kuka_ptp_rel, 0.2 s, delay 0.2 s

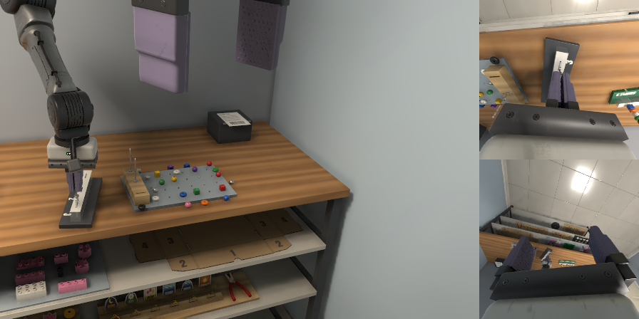R joints 76 21 -70 72 -107 99 -133, 632 -125 528, 0 0 -100, 0 -100 0, 94. L joints -47 -6 -14 104 -17 -60 152, 43 112 93, -1 0 -100, -67 -74 1, 2. Torso joints 655. Base. Camera 855 -385 610, -54 73 -43, 78 62 8

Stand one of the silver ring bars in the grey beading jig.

L: PTP_REL {A1 0.12, A2 -0.03, A3 0.06, A4 -0.30, A5 0.01, A6 0.18, A7 0.01}
L: GRIP(0.4)
